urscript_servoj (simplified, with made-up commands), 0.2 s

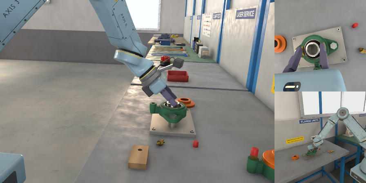R joints 72 37 31 112 -111 50 -71, 365 -488 76, 0 -68 -73, -100 1 -1, 50. Torso joints 514. Camera -343 -457 313, 95 11 -28, 12 -99 2
servoj([1.2610, 0.6471, 0.5422, 1.9633, -1.9436, 0.8732, -1.2306])
rq_move(77)
set_torso([0.514])

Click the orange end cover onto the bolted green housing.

servoj([1.2727, 0.5991, 0.5682, 1.9781, -1.8885, 0.8779, -1.2763])
